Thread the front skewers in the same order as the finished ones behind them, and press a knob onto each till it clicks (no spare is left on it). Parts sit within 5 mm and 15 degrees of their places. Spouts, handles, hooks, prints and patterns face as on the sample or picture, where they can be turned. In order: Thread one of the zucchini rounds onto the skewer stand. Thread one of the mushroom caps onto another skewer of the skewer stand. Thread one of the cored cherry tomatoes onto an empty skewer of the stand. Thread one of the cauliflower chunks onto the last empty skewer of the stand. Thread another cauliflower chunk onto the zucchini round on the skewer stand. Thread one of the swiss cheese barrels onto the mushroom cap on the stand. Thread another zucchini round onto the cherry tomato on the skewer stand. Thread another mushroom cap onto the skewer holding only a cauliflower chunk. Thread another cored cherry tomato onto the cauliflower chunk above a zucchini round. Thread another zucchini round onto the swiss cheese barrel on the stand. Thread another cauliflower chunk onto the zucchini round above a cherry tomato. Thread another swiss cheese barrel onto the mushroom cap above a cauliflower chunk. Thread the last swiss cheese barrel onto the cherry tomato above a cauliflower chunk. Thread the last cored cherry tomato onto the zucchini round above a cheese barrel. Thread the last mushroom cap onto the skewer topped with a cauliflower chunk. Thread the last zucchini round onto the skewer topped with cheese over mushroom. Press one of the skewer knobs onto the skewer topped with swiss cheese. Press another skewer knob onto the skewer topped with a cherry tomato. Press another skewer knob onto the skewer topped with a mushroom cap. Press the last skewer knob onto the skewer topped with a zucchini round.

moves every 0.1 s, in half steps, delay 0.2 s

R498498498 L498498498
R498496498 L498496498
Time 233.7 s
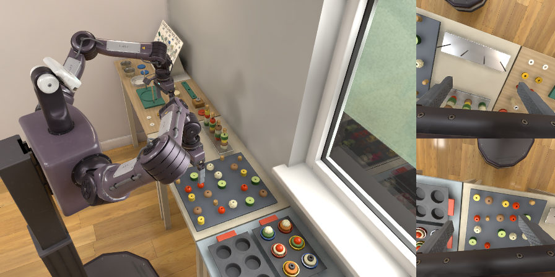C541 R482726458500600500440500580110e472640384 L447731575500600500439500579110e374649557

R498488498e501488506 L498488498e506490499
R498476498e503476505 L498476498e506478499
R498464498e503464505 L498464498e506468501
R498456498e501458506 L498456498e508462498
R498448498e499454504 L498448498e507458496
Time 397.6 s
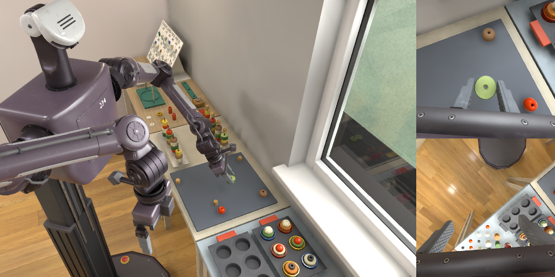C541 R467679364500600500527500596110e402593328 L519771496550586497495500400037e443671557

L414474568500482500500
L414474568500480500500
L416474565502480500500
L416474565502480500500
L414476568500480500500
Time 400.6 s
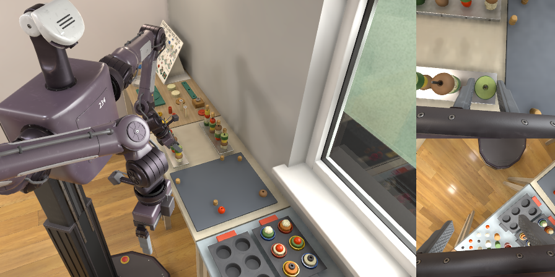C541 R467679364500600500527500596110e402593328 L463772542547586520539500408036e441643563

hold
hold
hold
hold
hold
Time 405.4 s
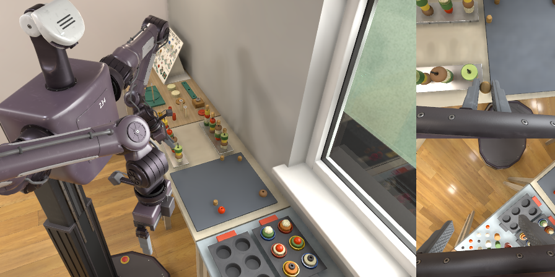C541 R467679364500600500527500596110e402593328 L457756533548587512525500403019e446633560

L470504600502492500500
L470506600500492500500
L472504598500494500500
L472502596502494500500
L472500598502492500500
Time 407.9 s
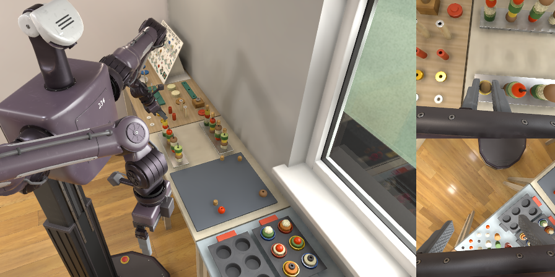C541 R467679363500600500527500596110e402593328 L442763592546586521538501408020e443638562

hold
hold
L499508496
hold
L499502496
L499496496
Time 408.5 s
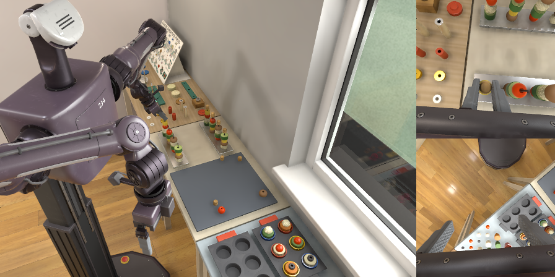C541 R467679364500600500527500596110e402593328 L442764592546586520539501408019e442639562

L499494496
hold
hold
L497496497
L497496497500500500500
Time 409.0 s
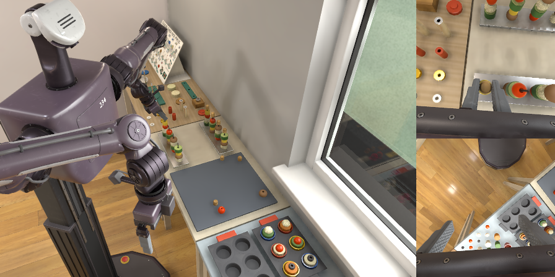C541 R467679364500600500527500596110e402593328 L442764592546587520539500408019e443639562

hold
hold
L497496497500500500514
hold
hold
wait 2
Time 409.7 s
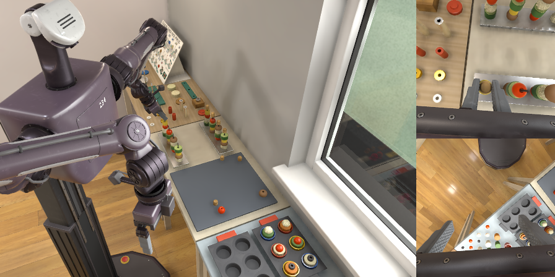C541 R467679364500600500527500596110e402593328 L442764592545587520539501408019e443639562

hold
hold
L498478500500500498500
L502450498
L521438485500496500500
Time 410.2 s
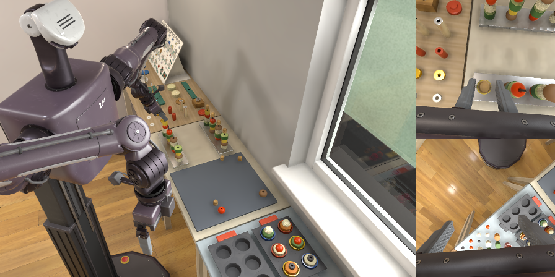C541 R467679364500600500527500596110e402593328 L442763591546587520539500408033e443638562

L543442470500490500497
L561474458500486498500
L571512452500484500500
L575534451500482500500
L574540453500482500500
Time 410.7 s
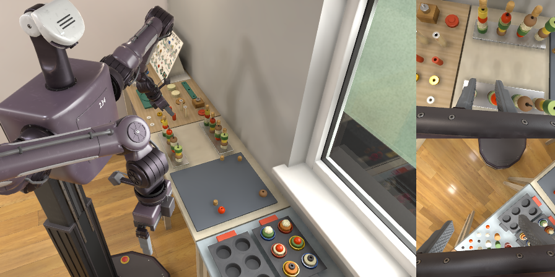C541 R467679363500600500527500596110e402593328 L456753583544587524548500412030e451624556

L571542452500482500500
L571542452500482500500
L573540450500484500500
L573538450500484500500
L573536451500482502500
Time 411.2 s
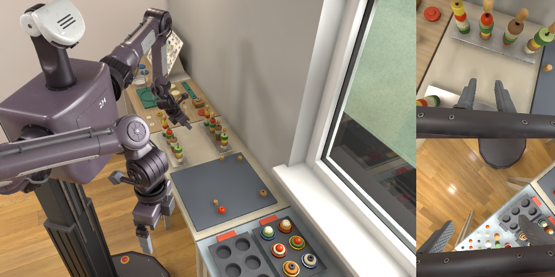C541 R467679364500600500527500596110e402593328 L475764571540586530561500421030e449626558

L575534451500482502500
L575530449500482500500
L575528449500482500500
L575524449500482500500
L575522449500482500500
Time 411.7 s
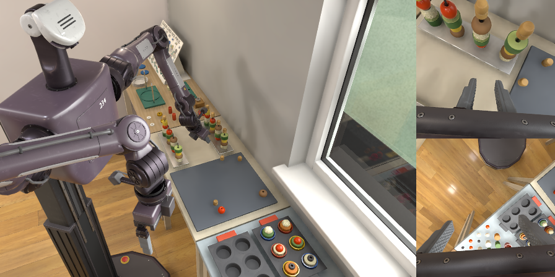C541 R467679364500600500527500596110e402593328 L499775556533587537575499434030e441651562

L564518456500484500500
L547514463500488500500
L526506478
L507500492
hold
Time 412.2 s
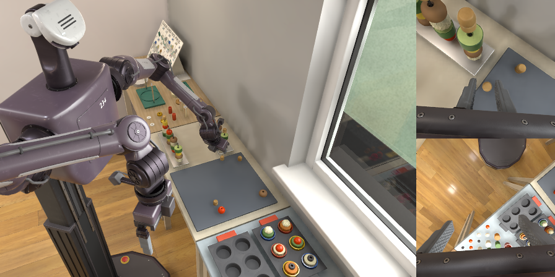C541 R467679364500600500527500596110e402593328 L515780546528587541583499444030e442672556

hold
hold
hold
L502520500
L504540499
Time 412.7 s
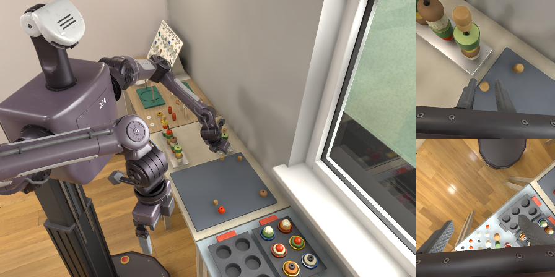C541 R467679364500600500527500596110e402593328 L515780546528587541583499444030e443674555

L500542498
L498530498502500500470
L498518498
L498510498500500500500
hold
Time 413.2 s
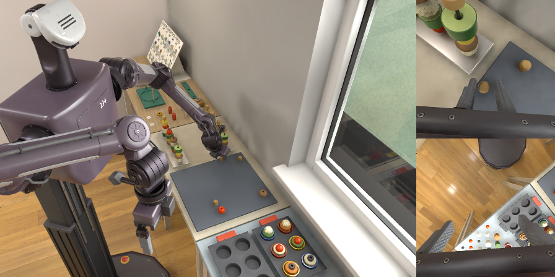C541 R467679364500600500527500596110e402593328 L516790546528586542583500444030e443680551

hold
hold
hold
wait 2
L490472502500502500500
L477446509500504500500
